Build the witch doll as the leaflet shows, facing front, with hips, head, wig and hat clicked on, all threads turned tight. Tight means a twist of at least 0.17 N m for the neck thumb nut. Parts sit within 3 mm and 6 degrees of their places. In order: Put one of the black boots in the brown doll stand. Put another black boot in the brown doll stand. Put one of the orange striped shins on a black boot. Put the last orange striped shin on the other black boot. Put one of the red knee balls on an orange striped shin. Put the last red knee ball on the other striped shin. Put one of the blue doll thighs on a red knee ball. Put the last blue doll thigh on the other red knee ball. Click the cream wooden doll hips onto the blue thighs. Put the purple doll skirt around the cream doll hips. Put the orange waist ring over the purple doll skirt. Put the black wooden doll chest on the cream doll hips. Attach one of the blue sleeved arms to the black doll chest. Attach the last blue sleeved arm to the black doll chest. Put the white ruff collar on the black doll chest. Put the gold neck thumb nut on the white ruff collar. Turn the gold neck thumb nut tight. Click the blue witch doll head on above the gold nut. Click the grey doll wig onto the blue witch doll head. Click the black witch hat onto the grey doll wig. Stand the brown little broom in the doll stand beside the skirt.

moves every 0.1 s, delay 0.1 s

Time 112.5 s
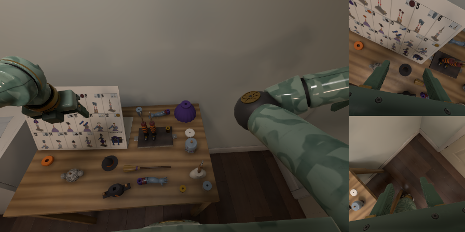C552 R615582313516594530589500454052e547570304 L416600324490594533597502522067e368553257 E497552

L455486491500510499500
L468490494500507499500
L483495497500504500500
hold
hold
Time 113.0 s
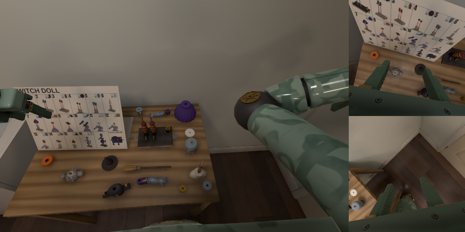C552 R615582313516594530589500454052e547570304 L396594321498594534600499507067e362544238 E497552

hold
hold
hold
L500500499
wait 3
B501503500
B505511500
B510523501
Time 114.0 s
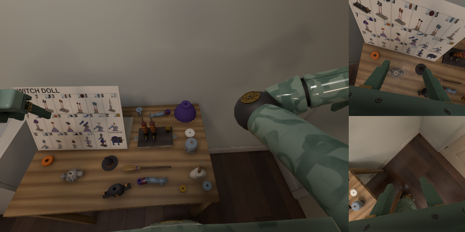C552 R615582313516594530589500454052e546570304 L395594320498594534600500506067e362544238 E497552

L497502501 B514535501
B518546501
L498501500 B522553501
B524558502
B525560502
